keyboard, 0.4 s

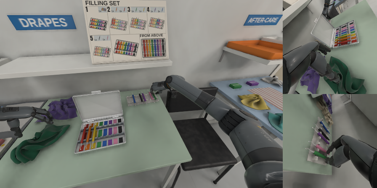R 105 494 646, -8 87 49, -98 -16 11, 5, tips 17 32 124, 25 61 125, 6 44 75, -13 40 66. L -484 412 277, 1 100 -1, -73 0 -69, 94, tips 17 9 123, 29 -102 125, 6 -102 125, -18 -102 121. Base. Head -8 38. Camera 1322, 0 62 79, 100 0 0

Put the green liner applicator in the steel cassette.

R> f9 s1 x2 thumb 0 1 0 index 0 -1 0 L> x1
